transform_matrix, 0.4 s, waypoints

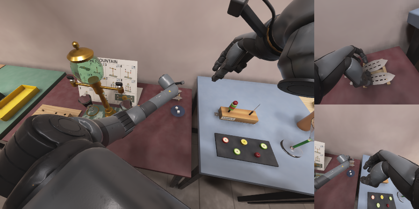R 446 49 478, -4 31 -95, 100 9 -1, 24, tips 17 26 124, 25 67 125, 6 67 125, -13 41 67. L 718 288 45, 15 -23 -96, -80 -60 1, 15, tips 18 -24 108, 26 -66 109, 6 -44 66, -13 -42 59. Camera 116 40 690, 53 33 -78, 53 -85 0
right matrix: -0.081 0.996 -0.041 0.446 0.946 0.089 0.313 0.049 0.315 -0.013 -0.949 0.478; gripper: 0.024; thumb: 0.017 0.026 0.124; index: 0.025 0.067 0.125; middle: 0.006 0.067 0.125; ring: -0.013 0.041 0.067
left matrix: 0.581 -0.799 0.154 0.718 -0.767 -0.601 -0.227 0.288 0.274 0.014 -0.962 0.045; gripper: 0.015; thumb: 0.018 -0.024 0.108; index: 0.026 -0.066 0.109; middle: 0.006 -0.044 0.066; ring: -0.013 -0.042 0.059

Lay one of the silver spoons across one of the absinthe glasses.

right matrix: -0.080 0.996 -0.040 0.445 0.946 0.089 0.313 0.050 0.315 -0.012 -0.949 0.478; index: 0.025 0.067 0.124; middle: 0.006 0.068 0.125; ring: -0.013 0.041 0.066
left matrix: 0.719 -0.664 0.204 0.616 -0.632 -0.747 -0.206 0.284 0.290 0.019 -0.957 0.047; gripper: 0.000; thumb: 0.018 -0.028 0.106; index: 0.025 -0.060 0.107; middle: 0.006 -0.044 0.064; ring: -0.013 -0.042 0.058
